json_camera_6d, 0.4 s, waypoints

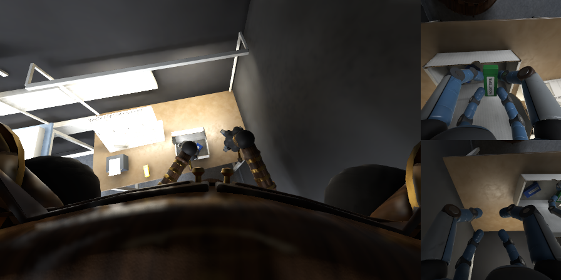R 126 -6 926, -6 -1 100, -81 -58 -6, 60, tips 0 -40 179, 40 0 179, 0 39 179, -39 0 179. L -157 83 1051, -18 14 97, -58 78 -22, 43, tips 0 32 178, 31 -2 177, 2 -31 178, -30 2 177. Base. Head 2 69. Camera 1130, 0 -36 -93
{"right": {"position": [0.126, -0.006, 0.926], "rotation": [-0.581, 0.813, -0.026, -0.811, -0.582, -0.060], "gripper": 0.060, "thumb": [0.000, -0.040, 0.179], "index": [0.040, 0.000, 0.179], "middle": [0.000, 0.039, 0.179], "ring": [-0.039, 0.000, 0.179]}, "left": {"position": [-0.157, 0.083, 1.051], "rotation": [0.793, 0.606, 0.063, -0.582, 0.783, -0.219], "gripper": 0.043, "thumb": [0.000, 0.032, 0.178], "index": [0.031, -0.002, 0.177], "middle": [0.002, -0.031, 0.178], "ring": [-0.030, 0.002, 0.177]}, "base": [0.000, 0.000, 0.000], "head": [0.028, 1.199]}

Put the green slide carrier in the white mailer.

{"right": {"position": [0.126, -0.005, 0.925], "rotation": [-0.581, 0.813, -0.026, -0.811, -0.582, -0.060], "gripper": 0.060, "thumb": [0.000, -0.039, 0.179], "index": [0.039, 0.000, 0.179], "middle": [0.000, 0.040, 0.179], "ring": [-0.039, 0.000, 0.178]}, "left": {"position": [-0.166, 0.069, 1.100], "rotation": [0.801, 0.599, 0.006, -0.575, 0.772, -0.272], "gripper": 0.028, "thumb": [0.001, 0.023, 0.174], "index": [0.021, 0.008, 0.173], "middle": [-0.007, -0.018, 0.172], "ring": [-0.021, -0.008, 0.173]}, "base": [0.000, 0.000, 0.000], "head": [0.026, 1.198]}
